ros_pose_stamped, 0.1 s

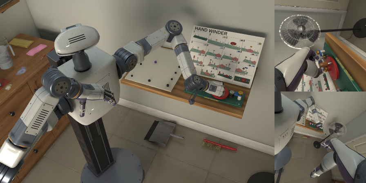R 299 -118 458, -1 0 -100, 18 98 0, 96, tips 15 -12 123, 21 106 124, 4 106 125, -13 107 122, -28 104 102. L 414 590 76, -16 75 -64, -98 -22 0, 6, tips 15 -31 124, 16 -60 125, 6 -45 65, -10 -42 58, -21 -41 53. Base. Camera 935 -439 1186, -55 46 -70, 70 71 -9
right_pose: {position: {x: 0.2992, y: -0.1178, z: 0.4577}, orientation: {x: -0.093, y: -0.996, z: 0.001, w: 0.003}}
right_gripper: {position: 0.0960}
right_thumb: {thumb_x: 0.0150, thumb_y: -0.0120, thumb_z: 0.1231}
right_index: {index_x: 0.0211, index_y: 0.1056, index_z: 0.1242}
right_middle: {middle_x: 0.0040, middle_y: 0.1063, middle_z: 0.1253}
right_ring: {ring_x: -0.0125, ring_y: 0.1067, ring_z: 0.1216}
right_little: {little_x: -0.0281, little_y: 0.1044, little_z: 0.1022}
left_pose: {position: {x: 0.4144, y: 0.5897, z: 0.0763}, orientation: {x: -0.708, y: 0.566, z: 0.329, w: 0.266}}
left_gripper: {position: 0.0062}
left_thumb: {thumb_x: 0.0154, thumb_y: -0.0312, thumb_z: 0.1241}
left_index: {index_x: 0.0155, index_y: -0.0603, index_z: 0.1254}
left_middle: {middle_x: 0.0063, middle_y: -0.0445, middle_z: 0.0652}
left_ring: {ring_x: -0.0098, ring_y: -0.0420, ring_z: 0.0584}
left_little: {little_x: -0.0213, little_y: -0.0408, little_z: 0.0529}
base: {forward: 0.0000, left: 0.0000, turn_left: 0.000}

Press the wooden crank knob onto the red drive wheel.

right_pose: {position: {x: 0.2991, y: -0.1179, z: 0.4578}, orientation: {x: -0.093, y: -0.996, z: 0.001, w: 0.003}}
left_pose: {position: {x: 0.4152, y: 0.5904, z: 0.0728}, orientation: {x: -0.708, y: 0.566, z: 0.329, w: 0.266}}
left_gripper: {position: 0.0000}
left_thumb: {thumb_x: 0.0157, thumb_y: -0.0357, thumb_z: 0.1229}
left_index: {index_x: 0.0157, index_y: -0.0555, index_z: 0.1240}
left_middle: {middle_x: 0.0062, middle_y: -0.0446, middle_z: 0.0655}
left_ring: {ring_x: -0.0099, ring_y: -0.0420, ring_z: 0.0583}
left_little: {little_x: -0.0209, little_y: -0.0409, little_z: 0.0530}
base: {forward: 0.0000, left: -0.0002, turn_left: 0.000}
